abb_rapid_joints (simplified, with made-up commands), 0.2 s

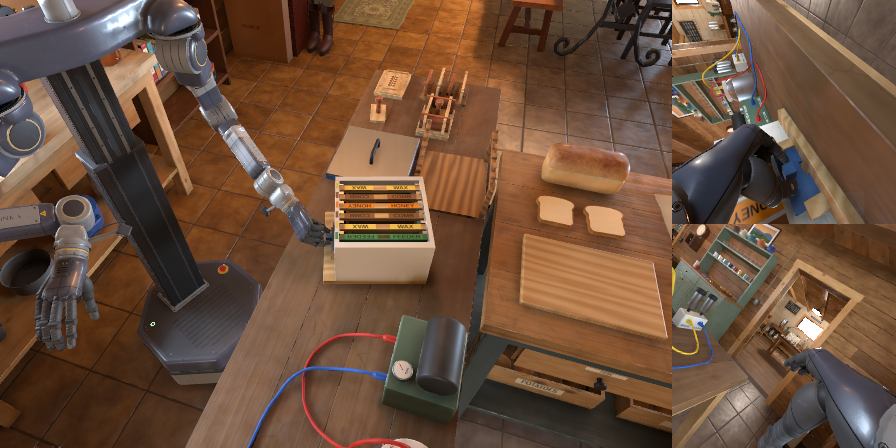R joints 75 71 -129 131 -19 -102 109, 410 -339 292, 44 -37 -82, 63 -53 57, 96, tips 15 -12 123, 21 106 124, 4 106 125, -13 107 122, -28 104 102. L joints -60 -22 46 86 -34 -16 -18, 480 291 55, 59 61 -53, -67 73 10, 14, tips 15 -27 125, 15 -66 126, 7 -45 63, -10 -43 56, -22 -41 51. Torso joints 703. Base. Camera 1060 -296 1065, -44 48 -76, 75 67 -1
T_ROB_R: MoveAbsJ [75.0,71.1,-129.2,130.7,-18.7,-101.9,109.1], v10, fine, tool0;
T_ROB_R: g_MoveTo 96.0;
T_ROB_R: Set_thumb [15.0,-12.1,123.1];
T_ROB_R: Set_index [21.1,105.7,124.2];
T_ROB_R: Set_middle [4.0,106.4,125.3];
T_ROB_R: Set_ring [-12.5,106.7,121.6];
T_ROB_R: Set_little [-28.1,104.4,102.2];
T_ROB_L: MoveAbsJ [-59.6,-22.2,45.5,85.8,-34.1,-15.5,-17.8], v10, fine, tool0;
T_ROB_L: g_MoveTo 13.7;
T_ROB_L: Set_thumb [14.8,-27.1,124.7];
T_ROB_L: Set_index [15.4,-66.3,125.9];
T_ROB_L: Set_middle [6.7,-45.3,63.2];
T_ROB_L: Set_ring [-9.9,-42.7,56.1];
T_ROB_L: Set_little [-21.8,-41.2,51.3];
Set_torso [702.6];
Set_base [0.0,0.0,0.0];

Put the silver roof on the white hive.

T_ROB_R: MoveAbsJ [75.0,71.2,-129.2,130.8,-18.7,-101.9,109.1], v10, fine, tool0;
T_ROB_R: Set_thumb [14.9,-12.0,123.1];
T_ROB_R: Set_index [21.1,105.6,124.3];
T_ROB_R: Set_ring [-12.6,106.7,121.6];
T_ROB_L: MoveAbsJ [-57.2,-24.2,40.7,90.2,-35.9,-19.0,-15.2], v100, fine, tool0;
T_ROB_L: g_MoveTo 21.6;
T_ROB_L: Set_thumb [14.9,-21.3,124.7];
T_ROB_L: Set_index [14.5,-72.0,125.9];
T_ROB_L: Set_middle [6.7,-44.3,69.2];
T_ROB_L: Set_ring [-9.9,-40.7,62.1];
T_ROB_L: Set_little [-20.8,-39.2,56.3];
Set_base [-0.1,-0.1,0.0];
